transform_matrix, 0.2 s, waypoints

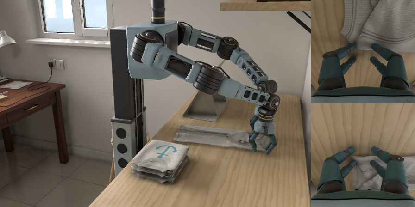R 540 -78 841, -4 0 -100, -100 -3 4, 34, tips 19 -25 131, 19 25 131, -19 25 131, -19 -25 131. L 536 107 841, -4 -1 -100, -100 -4 4, 35, tips 19 26 131, 19 -25 131, -19 -26 131, -19 26 131. Base. Camera 505 -1352 1483, -31 89 -34, 95 32 -2
right matrix: 0.035 -0.999 -0.040 0.540 -0.999 -0.035 0.000 -0.078 -0.001 0.040 -0.999 0.841; gripper: 0.034; thumb: 0.019 -0.025 0.131; index: 0.019 0.025 0.131; middle: -0.019 0.025 0.131; ring: -0.019 -0.025 0.131
left matrix: 0.039 -0.999 -0.036 0.536 -0.999 -0.038 -0.006 0.107 0.005 0.036 -0.999 0.841; gripper: 0.035; thumb: 0.019 0.026 0.131; index: 0.019 -0.025 0.131; middle: -0.019 -0.026 0.131; ring: -0.019 0.026 0.131
base: 0.000 0.000 0.000

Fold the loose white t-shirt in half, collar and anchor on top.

right matrix: 0.035 -0.999 -0.039 0.540 -0.999 -0.035 0.000 -0.078 -0.001 0.039 -0.999 0.835; ring: -0.019 -0.027 0.131
left matrix: 0.039 -0.999 -0.035 0.536 -0.999 -0.039 -0.006 0.107 0.005 0.035 -0.999 0.835; middle: -0.019 -0.025 0.131
